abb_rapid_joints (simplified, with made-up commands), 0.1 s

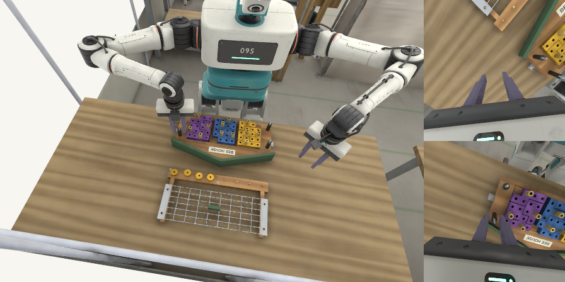R joints 96 65 -94 135 -87 89 65, 321 -241 90, 0 0 -100, -7 100 0, 28. L joints 114 52 -111 105 103 -84 4, 449 254 128, 0 0 -100, -72 -69 0, 46. Torso joints 332. Base. Camera 826 -118 878, -50 1 -87, -4 100 4
T_ROB_R: MoveAbsJ [96.4,65.5,-94.3,134.7,-86.9,89.2,65.2], v10, fine, tool0;
T_ROB_R: g_MoveTo 27.7;
T_ROB_L: MoveAbsJ [113.5,51.6,-111.2,105.2,103.4,-83.9,4.2], v10, fine, tool0;
T_ROB_L: g_MoveTo 45.7;
Set_torso [332.5];
Set_base [0.0,0.0,0.0];

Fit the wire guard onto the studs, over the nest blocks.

T_ROB_R: MoveAbsJ [98.7,63.5,-91.8,132.5,-83.1,91.6,62.6], v150, fine, tool0;
T_ROB_L: MoveAbsJ [113.5,51.6,-111.2,105.1,103.4,-83.9,4.1], v10, fine, tool0;
Set_base [-0.1,0.0,0.0];
